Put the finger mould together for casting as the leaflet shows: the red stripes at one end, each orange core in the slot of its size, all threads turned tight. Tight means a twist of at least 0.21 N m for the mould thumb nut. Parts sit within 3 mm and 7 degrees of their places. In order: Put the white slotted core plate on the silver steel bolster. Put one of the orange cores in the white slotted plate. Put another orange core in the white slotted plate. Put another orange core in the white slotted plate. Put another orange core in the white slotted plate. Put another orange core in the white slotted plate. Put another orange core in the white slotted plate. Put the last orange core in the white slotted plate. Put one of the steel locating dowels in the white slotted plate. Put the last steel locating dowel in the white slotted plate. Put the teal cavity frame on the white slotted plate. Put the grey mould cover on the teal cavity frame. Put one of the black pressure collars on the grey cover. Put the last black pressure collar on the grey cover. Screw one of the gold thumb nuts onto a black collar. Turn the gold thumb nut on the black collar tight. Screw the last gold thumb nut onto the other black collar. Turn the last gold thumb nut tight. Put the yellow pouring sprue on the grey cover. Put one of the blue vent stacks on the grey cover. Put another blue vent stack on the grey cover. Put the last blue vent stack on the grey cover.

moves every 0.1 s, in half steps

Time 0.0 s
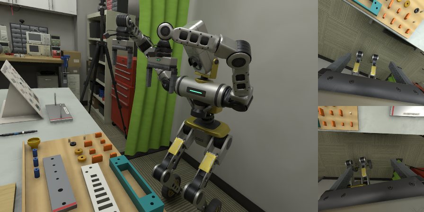C517 R452528494500600500424500564110e472496559 L503540432500600500423500564110e574497432

hold
R500496500 L500496500
R500482500e500482500 L500482500e500482500
R500466500e500464500 L500466500e500464500
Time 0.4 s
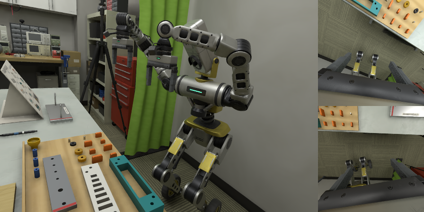C517 R452525494500600500424500564110e473495559 L503537432500600500423500564110e574496432

R500454500e500454500 L500452500e500454500
R500446500e501454498 L500446500e499456502
R500448500e501454498 L500448500e499456502
R500454500e502456499 L500456500e500456500
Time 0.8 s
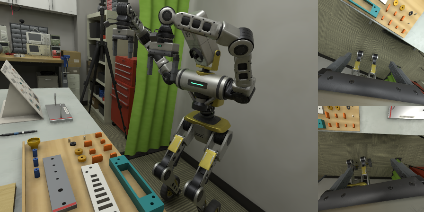C517 R452515494500600500424500564110e473485559 L503526432500600500423500564110e574486432

R500458500e500456500 L500458500e500458500
R500460500e500458500 L500460500e500458500
R500464500e499460502 L500464500e502458499
R500472500e497464505 L500472500e503460495
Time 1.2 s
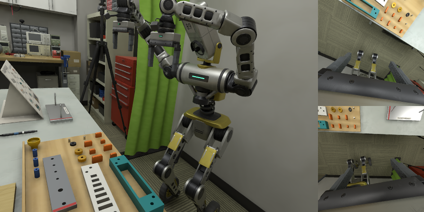C517 R452506494500600500424500564110e473476559 L503518432500600500423500564110e574477432

hold
hold
hold
hold
hold
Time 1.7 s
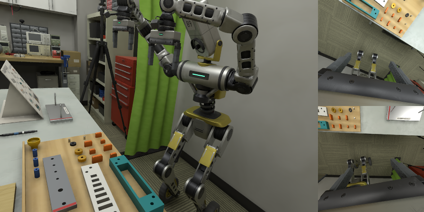C517 R452506494500600500424500564110e472474559 L503517432500600500423500564110e574475432

hold
B507500500
B518500500
B531500500
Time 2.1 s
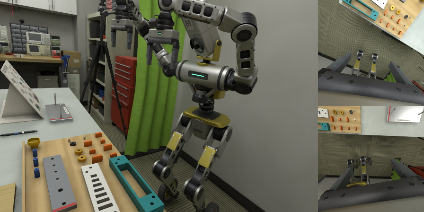C517 R449505491500600500424500564110e471474557 L500517429500600500423500564110e572475429

B543500500
B552500499
B559500499
B564500500
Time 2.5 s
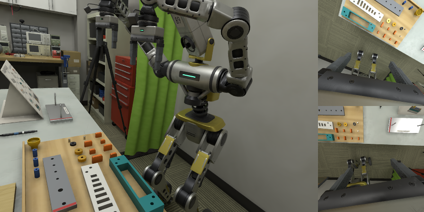C517 R434505473500600500424500565110e457474541 L485517411500600500424500564110e559475413

B565500500
B563500500
B559500499
B553500499
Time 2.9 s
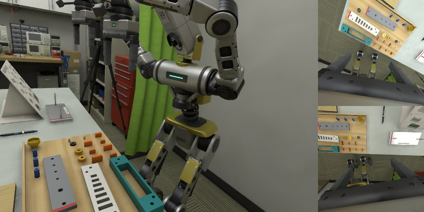C517 R417506453500600500424500565110e440474520 L468517391500600500424500565110e541475393

B544500500
B532500500
B519500500
B507500500
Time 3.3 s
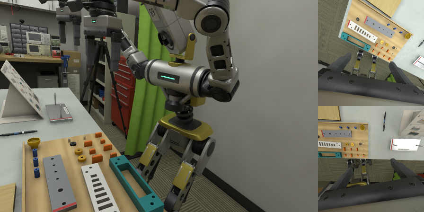C517 R409506444500600500424500565110e430474509 L460517382500600500424500565110e531475381

hold
hold
hold
hold
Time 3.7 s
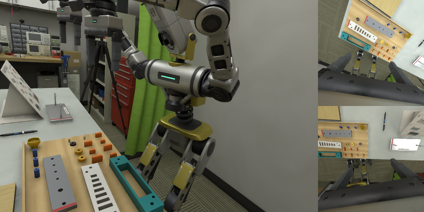C517 R409505444500600500424500565110e430474509 L460517382500600500424500565110e531475381

hold
hold
R500500500500500500462 L518506497500496500500
L538514495500492500500
L564522490500486500500
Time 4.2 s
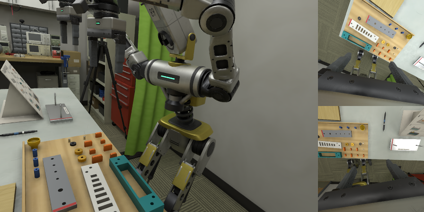C517 R409506444500600500424500565072e430474509 L464518381500600500422500562110e535474379

L583526486500480500500
L596532485500476500500e599490474
L602534485500476500500e602494479
L604534486500476500500e603504483
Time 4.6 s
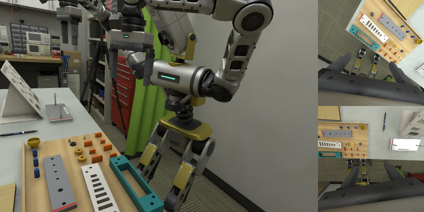C517 R409505444500600500424500565072e430474509 L483525378500600499413500549110e556472373

L604534485502476499500
L604534485501476498500e600534473
L604534485501476498500e598552465
L604534485499476498500e599564469
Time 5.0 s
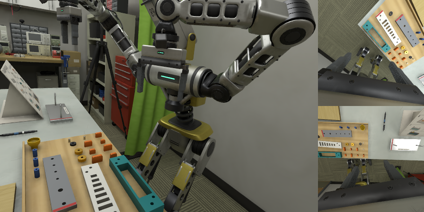C517 R409505444500600500424500565072e430474509 L506532375500600500405500533110e578479367

L604536485499476498500e598574478
L604536485499476498500e598582486
L603534483500476500500e598586499
L604534485500476500500e594596508
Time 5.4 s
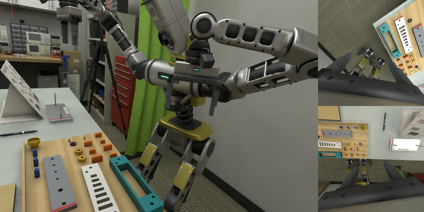C517 R409505444500600500424500565072e430474509 L528540372499600500401499515110e599496365

L604534485499476498500e585610513
L605534482501474498500
L599532484501476498500
L568522489499484498500
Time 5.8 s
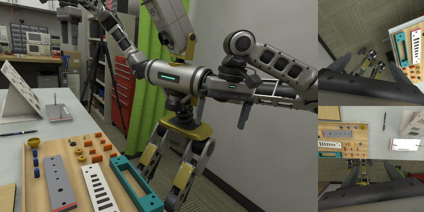C517 R409505444500600500424500565072e430474509 L547547369499600500400499499110e616521369

L532510495
L515504496499498496500
L515504496501496498500
Re499500498 L514506498e513506515
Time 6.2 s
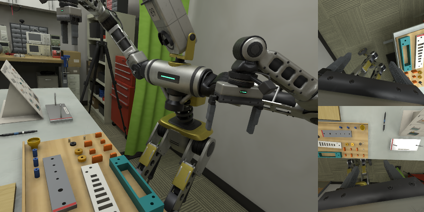C517 R409505444500600500424500565072e430474509 L555549367500600500400500493110e619527372

L514506498500496500500e516498518
Re501496502 L516506497e519492524
Re504498501 L520506496499496498500e520492525
L520504496499496498500
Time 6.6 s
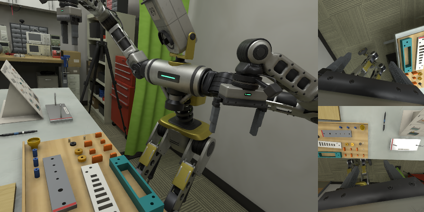C517 R409506444500600500424500565072e430473509 L557550367500600500400500491110e622527375

L518502497
L514504498500496500500
L514506498500496500500
L514504498500496500500
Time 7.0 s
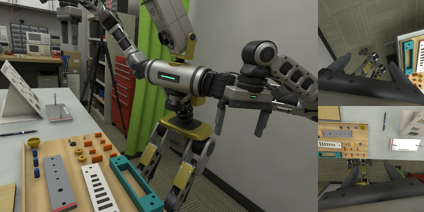C517 R409505444500600500424500565072e430473509 L561551367500600500401500488110e625527379

L514504498
L522508496500496500500
Re500502500 L554520493500486500500e539500570
L586530488500478500500e557488617
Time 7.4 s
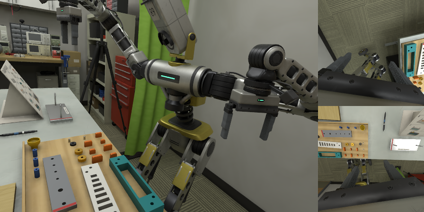C517 R409506444500600500424500565072e430473509 L567554365500600500401500483110e629528387

L598532486500478500500e550472629
L588528487500480500500e531456616
L566522489499484498500e516456583
L544514494498490499500e505468553
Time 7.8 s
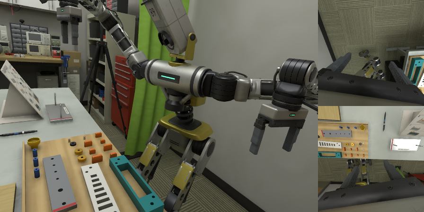C517 R409505444500600500424500565072e430473509 L585560363500600501405500468110e637520410

L522506496e501486525
hold
L500500500
hold
hold
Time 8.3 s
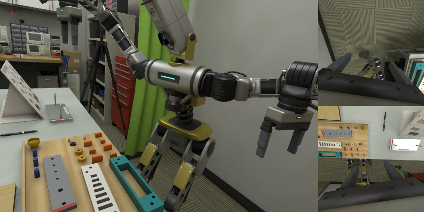C517 R409505444500600500424500565072e430473509 L588560362500600500406500467110e637518414

R499500504500502500500
R495502512501506502500
R488504524501512502500
R483504536501518502500
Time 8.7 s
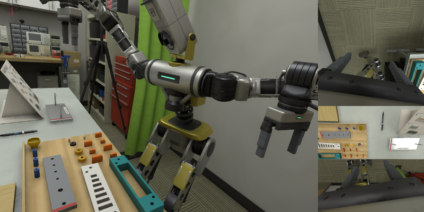C517 R408506446499600500427499568072e430474511 L588560362500600500406500467110e637519414

R480508547501524502500
R479512556501530502500e507512546
R477518563499534502500e511514553
R478524569499536502500e510522557
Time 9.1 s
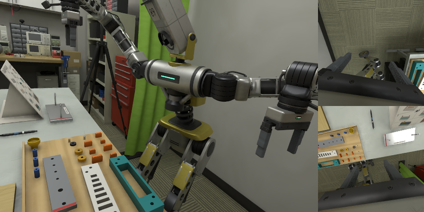C517 R403508458498600500443498582072e432477521 L588560362500600500406500467110e637518414

R482534574500538500500e507532560
R486542575501540498500e505538561
R490550572501540496500e503546562
R494558564498540494500e502552558
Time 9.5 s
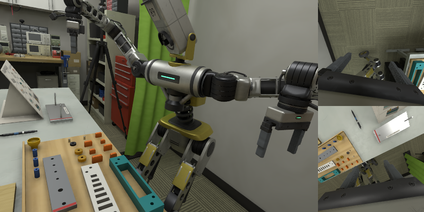C517 R400517474499600500469499595072e433485534 L588560362500600500406500467110e637519414

R501566554498538492500e501560554
R508572541500534492500e496562545
R515576529502530491500e490568536
R521578515502526491500e485572527
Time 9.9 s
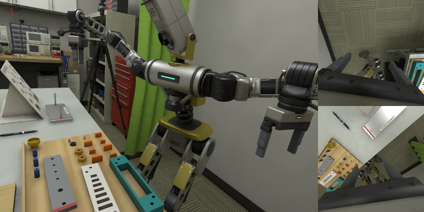C517 R402532483505600499494502600072e432499544 L588560362500600500406500467110e637518414

R527576499500522492500e482572518
R530570487500518494500e479568506
R533564478503512495500e474566497
R537558469501508498500e471562487
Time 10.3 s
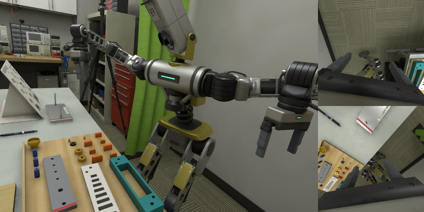C517 R408548481509600498508501600072e428514546 L588560362500600500406500467110e637518414

R539550464502506499500e472552483
R539542462e471544477
R537534462501502502500e469536472
R535526463502500506500
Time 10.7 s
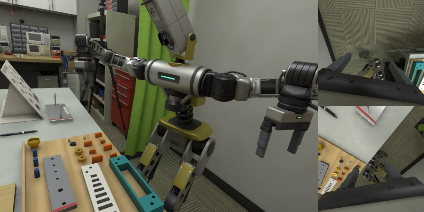C517 R416557473509600499511500599072e422524541 L588560362500600500406500467110e637519414

R532522468502498508500
R529518471500498506500
R524512476500498506500e485508477 Le498500501
R519508480500498506500e484504480
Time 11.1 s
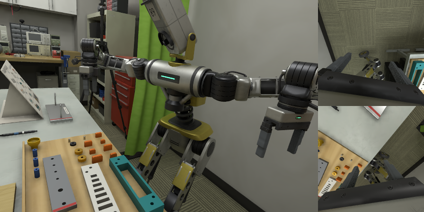C517 R422561467503600500510500600072e417528535 L588560362500600500406500467110e637519414

R516506485500498506500e487504483
R512506490e490504488
R507502494e494502495
Re498500499
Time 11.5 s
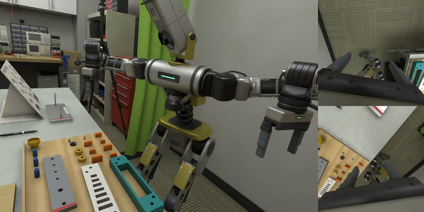C517 R425562464500600500509500600072e415529532 L588560362500600500406500467110e637518414

hold
hold
R506498486500504500500
R513496467500508500500
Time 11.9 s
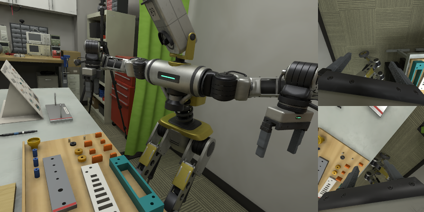C517 R425562463500600500510500600072e414529531 L588560362500600500406500467110e637519414

R523506441501514502500e464516425
R530518423501518502500
R536526408500522500500e466520389
R539532405499524498500e477506390
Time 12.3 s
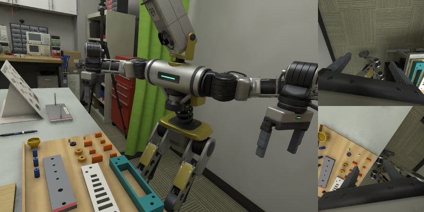C517 R430564450500600500520500598072e406533511 L588560362500600500406500467110e637519414

R539534403498524501500e486494394
R539534403498524501500e496498391
R539534403498524501500e502496398
R539534403498524501500e510498397
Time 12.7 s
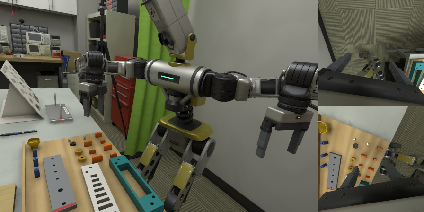C517 R439572427500600501539499592072e405533488 L588560362500600500406500467110e637519414

R539534403498524501500e517506401
R539534403499524498500e524512403
R539534403498524499500e532514408
R539536403498524501500
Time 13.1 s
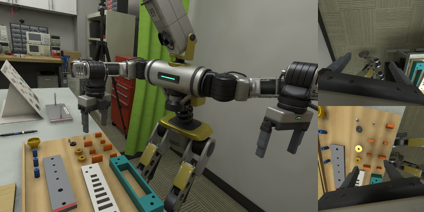C517 R448579407500600501555499584072e410534467 L588561362500600500406500467110e637519414

R539534403498524501500
R537534404498524501500
R537534404498524501500
R536534402498524499500
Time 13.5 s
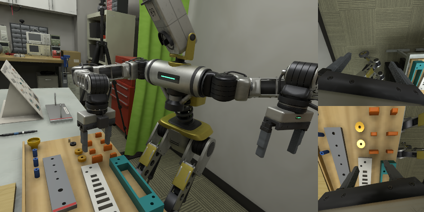C517 R456586386499600501569500572072e421537448 L588560362500600500406500467110e637519414

R537534404498524499500
R536536408500524500500
R533536413500522500500
R530536423498520499500
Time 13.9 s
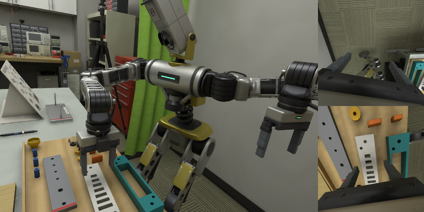C517 R464594367500600502580499559072e437539433 L588560362500600500406500467110e637519414

R521532444498514499500
R512526463498508501500
R503514482498504501500
hold
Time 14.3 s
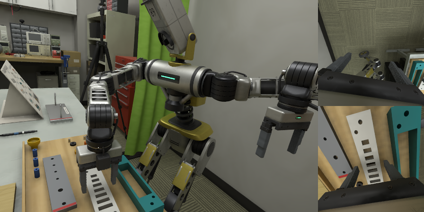C517 R467599358500600501585500553072e448540427 L588560362500600500406500467110e637519414

hold
hold
hold
R500510500
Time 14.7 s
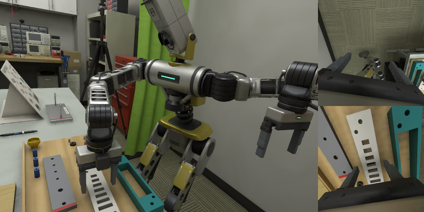C517 R467599358500600500585500553072e448541427 L588560362500600500406500467110e637519414

R501520502
R501524502
R500522500
R500516500
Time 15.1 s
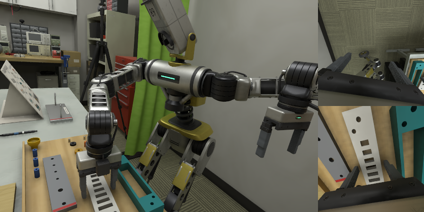C517 R467604358500600500585500553072e448543427 L588560362500600500406500467110e637519414

R500508500
hold
R500502500500500500472
hold
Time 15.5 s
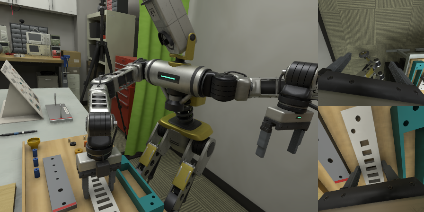C517 R467605358500600500585500553055e448543428 L588560362500600500406500467110e637519414

hold
hold
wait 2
R499482502
R494464508
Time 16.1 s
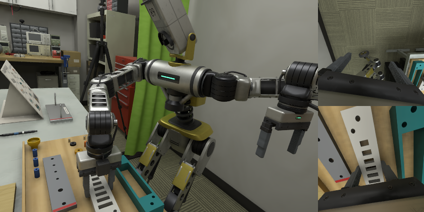C517 R466602359500600500585500553056e448543428 L588561362500600500406500467110e637519414

R483444526
R470436548
R455446569
R447464584
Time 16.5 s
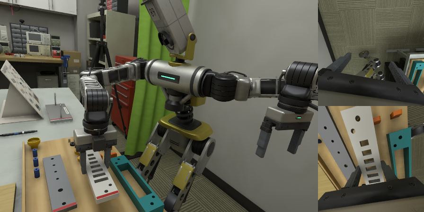C517 R459591370500600500585501553056e434538435 L588560362500600500406500467110e637519414

R443480591
R444486593
R444490593502498499500
R442490594
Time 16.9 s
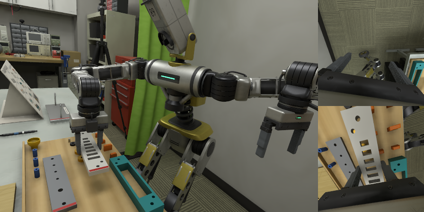C517 R448588390500600500584500554056e418538452 L588560362500600500406500467110e637519414

R442490594
R442492594
R442492594500498500500
R442492594
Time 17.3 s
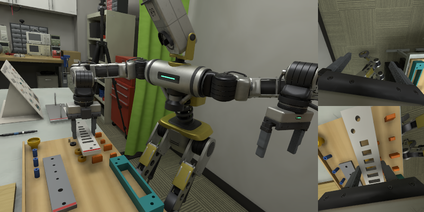C517 R435587409500600499584501555056e408537473 L588560362500600500406500467110e637519414

R442490594
R444490593
R444490593
R442492594502498499500
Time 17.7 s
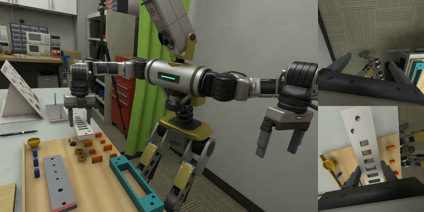C517 R423585429500600499584501555056e405535496 L588560362500600500406500467110e637519414

R441492592
R443490591
R443490591
R443490591
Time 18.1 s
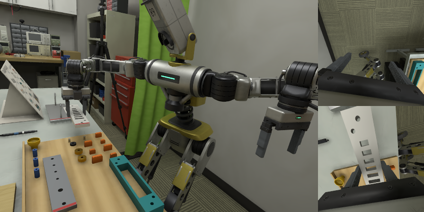C517 R411583449500600500583500556056e409532519 L588560362500600500406500467110e637519414

R444492593500498500500
R444492593
R441490592
R441490592
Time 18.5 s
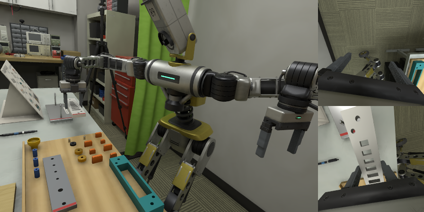C517 R399581469500600499583500557056e418528537 L588560362500600500406500467110e637519414

R444490593
R444492593502498499500
R445492591
R445492589e530498531
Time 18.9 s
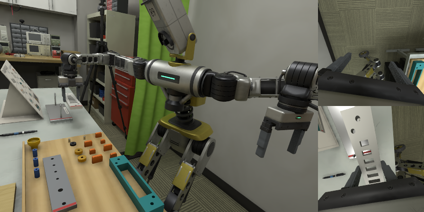C517 R387580489501600500582500557056e427525547 L588560362500600500406500467110e637519414

R447494584e528496525
R453498574e520496517
R466504556
R478508538
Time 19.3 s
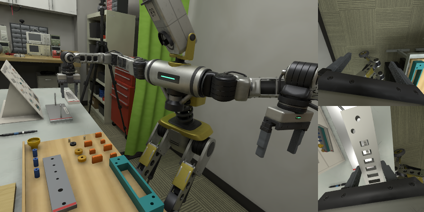C517 R378580503501600500582500557056e431524551 L588560362500600500406500467110e637519414

R489506518
R495502506
hold
hold
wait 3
